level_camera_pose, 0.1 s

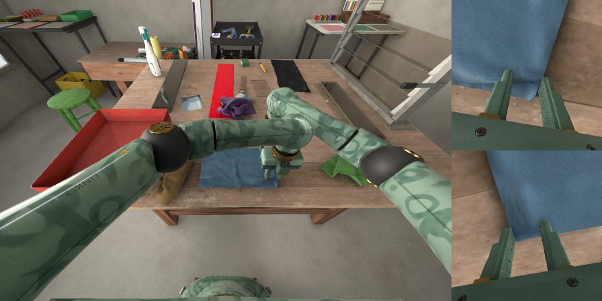R 164 465 402, 0 100 0, -100 0 0, 31. L 163 462 275, 0 100 0, 100 0 0, 31. Base. Head 0 50. Camera 493, 0 77 64, 100 0 0
R541616350500600500400500500031 L541616319500600500600500500031 B500500500 E500500

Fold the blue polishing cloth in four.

R541618351499600500400499500031 L540617319500600500600500500027
